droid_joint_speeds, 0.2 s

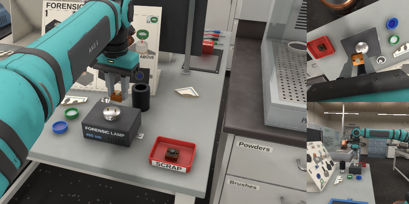R joints -26 2 88 0 90 11, 614 267 132, 0 -1 -100, -26 97 -1, 31. Camera 156 -203 561, 65 50 -57, 62 -79 2

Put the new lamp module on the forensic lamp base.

[-0.09, -0.03, 0.13, -0.03, -0.13, -0.21, 1.00]
